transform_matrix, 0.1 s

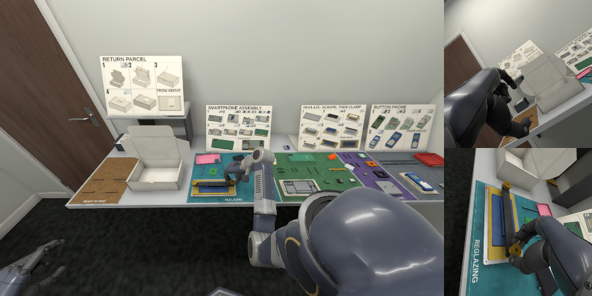R 475 -315 62, 0 0 -100, 86 51 0, 17, tips 15 30 124, 23 62 125, 6 61 125, -10 43 56, -22 42 51. L 430 280 173, 64 -51 -57, -45 35 -82, 42, tips 15 -8 118, 15 -86 119, 7 -44 74, -10 -40 66, -21 -39 60. Base. Head -30 40. Camera 106 -42 663, 66 -38 -64, -50 -87 0
right matrix: -0.512 0.859 -0.002 0.475 0.859 0.512 0.002 -0.315 0.002 -0.001 -1.000 0.062; gripper: 0.017; thumb: 0.015 0.030 0.124; index: 0.023 0.062 0.125; middle: 0.006 0.061 0.125; ring: -0.010 0.043 0.056; little: -0.022 0.042 0.051
left matrix: -0.616 -0.453 0.645 0.430 -0.788 0.352 -0.505 0.280 0.002 -0.819 -0.573 0.173; gripper: 0.042; thumb: 0.015 -0.008 0.118; index: 0.015 -0.086 0.119; middle: 0.007 -0.044 0.074; ring: -0.010 -0.040 0.066; little: -0.021 -0.039 0.060
base: 0.000 0.000 0.000
head: -0.524 0.699

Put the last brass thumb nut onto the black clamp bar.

right matrix: -0.435 0.901 -0.002 0.475 0.901 0.435 0.001 -0.316 0.002 -0.001 -1.000 0.062; gripper: 0.001; thumb: 0.015 0.049 0.118; index: 0.022 0.054 0.123; middle: 0.005 0.050 0.120; little: -0.021 0.041 0.051
left matrix: -0.616 -0.454 0.644 0.431 -0.788 0.352 -0.505 0.280 0.003 -0.818 -0.575 0.173; middle: 0.007 -0.043 0.073; little: -0.021 -0.039 0.059
head: -0.521 0.699
